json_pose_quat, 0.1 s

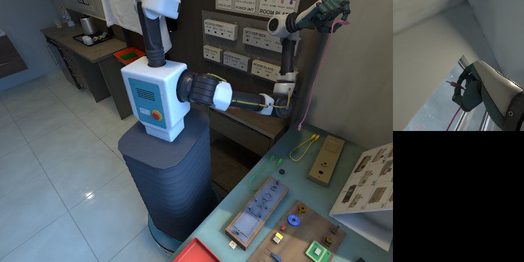R 254 -552 1410, -50 -83 -24, 1 -28 96, 0, tips 18 35 106, 19 55 108, 7 45 62, -10 43 56, -22 42 51. Base. Camera -560 -507 1643, 62 39 -68, 48 -88 -7
{"arm": {"position": [0.254, -0.552, 1.410], "rotation": [0.579, 0.773, -0.150, -0.212], "gripper": 0.000, "thumb": [0.018, 0.035, 0.106], "index": [0.019, 0.055, 0.108], "middle": [0.007, 0.045, 0.062], "ring": [-0.010, 0.043, 0.056], "little": [-0.022, 0.042, 0.051]}, "base": [0.000, 0.000, 0.000]}

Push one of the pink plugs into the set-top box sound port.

{"arm": {"thumb": [0.018, 0.042, 0.102], "index": [0.020, 0.048, 0.103], "little": [-0.021, 0.042, 0.051]}}
